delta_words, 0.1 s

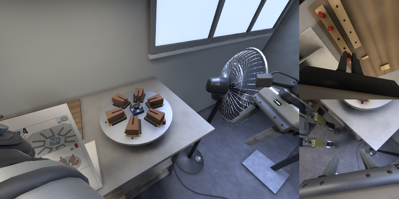R 274 275 186, -34 94 4, 12 0 99, 60. L -544 372 207, 0 100 0, 25 0 97, 12. Base. Head 28 41. Camera 1352, 0 65 76, 100 0 0

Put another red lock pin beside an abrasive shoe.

R right 0 L right 50 up 13 away 46 ccw 5 close 12 B500500500 E500500
